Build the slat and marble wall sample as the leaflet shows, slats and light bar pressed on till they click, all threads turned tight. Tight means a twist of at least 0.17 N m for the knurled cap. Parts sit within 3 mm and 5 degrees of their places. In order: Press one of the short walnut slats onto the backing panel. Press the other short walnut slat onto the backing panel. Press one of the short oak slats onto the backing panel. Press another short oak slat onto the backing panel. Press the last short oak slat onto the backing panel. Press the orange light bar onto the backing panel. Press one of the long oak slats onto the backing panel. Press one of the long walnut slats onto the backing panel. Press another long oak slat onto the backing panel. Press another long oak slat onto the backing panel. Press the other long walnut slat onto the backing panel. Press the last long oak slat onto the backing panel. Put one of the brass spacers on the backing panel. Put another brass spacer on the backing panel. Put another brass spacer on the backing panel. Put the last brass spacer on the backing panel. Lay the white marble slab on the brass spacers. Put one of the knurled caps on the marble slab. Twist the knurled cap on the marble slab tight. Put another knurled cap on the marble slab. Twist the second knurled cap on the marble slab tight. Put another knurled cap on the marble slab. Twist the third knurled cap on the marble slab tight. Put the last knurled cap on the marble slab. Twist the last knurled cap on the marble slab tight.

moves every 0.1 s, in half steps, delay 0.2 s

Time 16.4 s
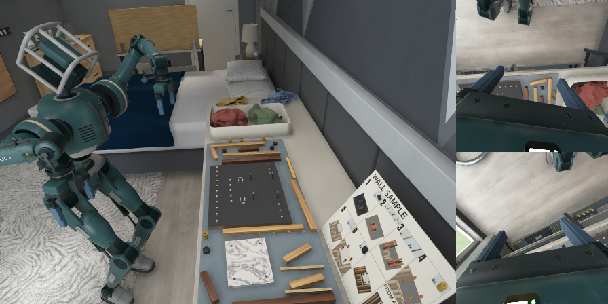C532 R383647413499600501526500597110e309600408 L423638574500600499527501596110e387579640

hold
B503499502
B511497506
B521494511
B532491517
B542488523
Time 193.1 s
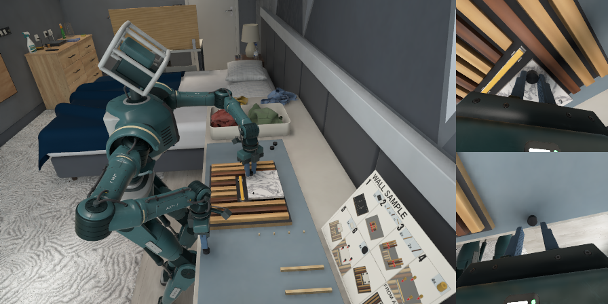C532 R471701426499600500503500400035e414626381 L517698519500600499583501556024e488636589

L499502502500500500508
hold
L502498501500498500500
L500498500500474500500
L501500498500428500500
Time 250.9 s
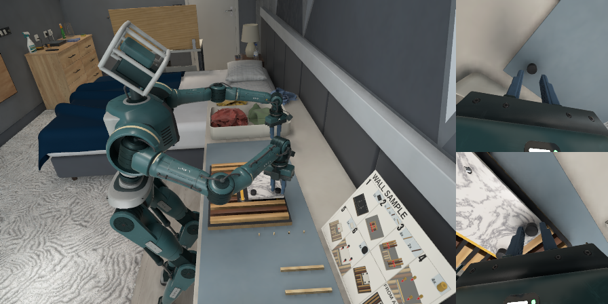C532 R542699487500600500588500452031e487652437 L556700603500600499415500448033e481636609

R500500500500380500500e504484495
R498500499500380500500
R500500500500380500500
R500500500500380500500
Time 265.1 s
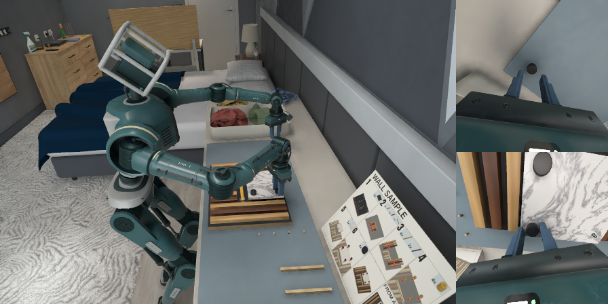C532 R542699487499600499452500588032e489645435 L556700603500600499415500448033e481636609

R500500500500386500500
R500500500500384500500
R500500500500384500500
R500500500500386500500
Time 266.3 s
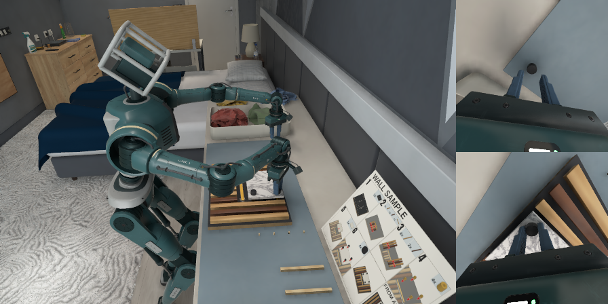C532 R542699487500600499450499414024e489641435 L556700603500600499415500448033e481636609

R500500500500546500500
R500500500500592500500e500500500
R500500500500610500500
R501500498500612500500
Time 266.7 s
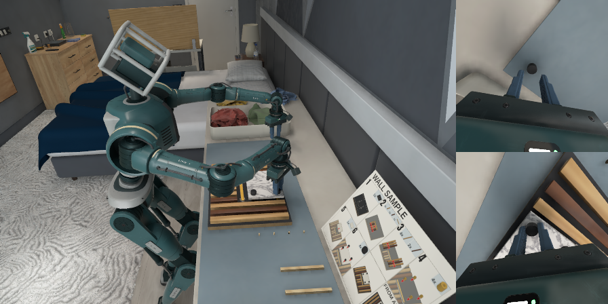C532 R542699487500600499432499426024e489641435 L556700603500600499415500448033e481636609

R501500498500610500500
R501500498500612500500e498502499
R500502500498612499500
R500502500498612499500
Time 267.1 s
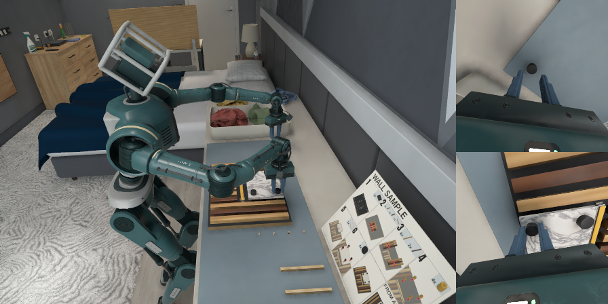C532 R542699487499600499400499499024e489643435 L556700603500600499415500448033e481636609

R500502500500610500500
R500502500500612500500
R498502499500612500500e498504499
R498502499500610500500
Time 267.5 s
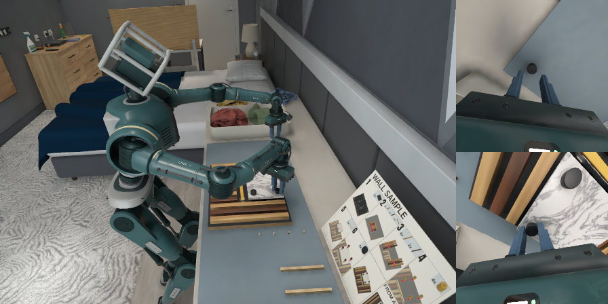C532 R542699487499600499431500573024e489644435 L556700603500600499415500448033e481636609

R498502499500610500500
R498502499500612500500
R500502500500610500500e500508503
R500502500500612500500
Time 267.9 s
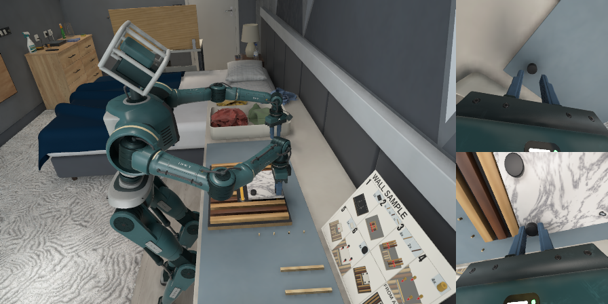C532 R542699487500600500506500600024e488646435 L556700603500600499415500448033e481636609

R500502500500612500500
R500502500500612500500
R500502500500612500500e499506502
R500502500500608500500
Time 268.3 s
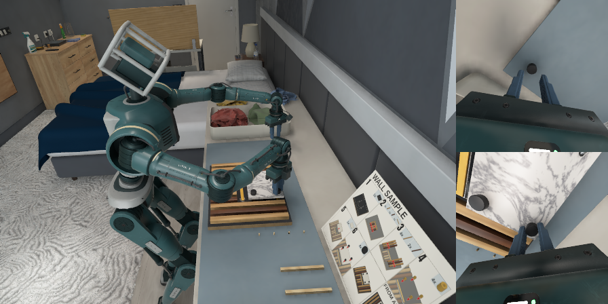C532 R542699487500600500576500564024e488648436 L556700603500600499415500448033e481636609

R501500498500576500500
R500500500500540500500
R500500500500516500500
hold
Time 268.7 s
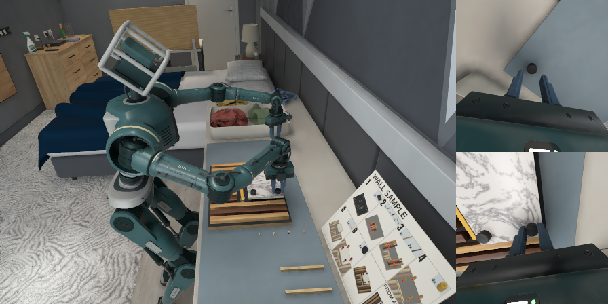C532 R542699487500600500600500506023e487649436 L556700603500600499415500448033e481636609

hold
R500500500500502500510
hold
hold
hold
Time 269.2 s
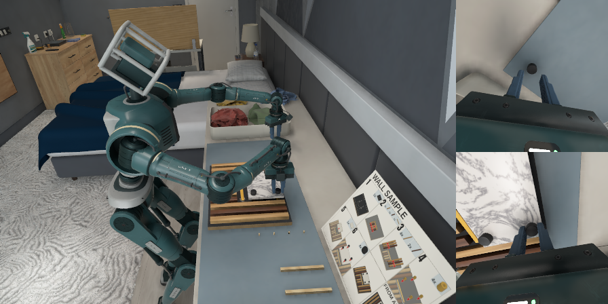C532 R542699487500600500600500502024e487650436 L556700603500600499415500448033e481636609

R500488500 L500504500500492500500
R500468500 L500510500500476500500
R485454490 L500524500500472500500
R455456469 L500542500500480500500
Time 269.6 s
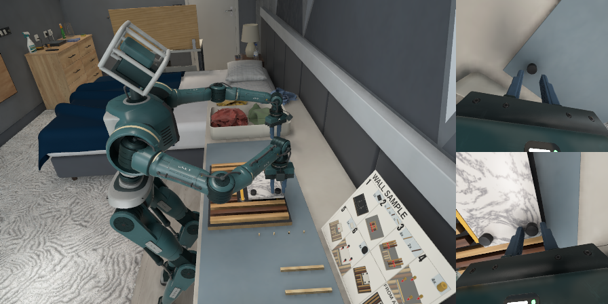C532 R542699487500600500600500502033e487649436 L556701603500600499416500446033e481636609

R431468451 L500546500500490500500
R415480443e457498412 L500538500500496500500
R412488443 L500524500
R415492443
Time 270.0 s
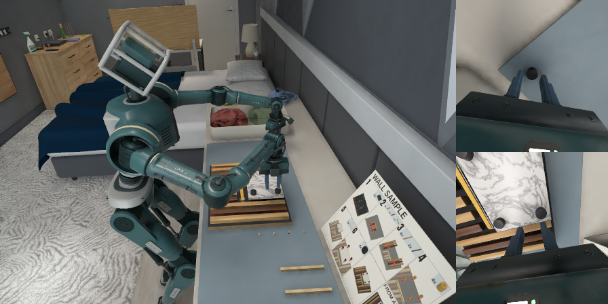C532 R534690481500600500600500502033e484648426 L556708603500600499425499434033e482640606

R424496448 L500502500500500500467
R437498459
R458500475
R481502489
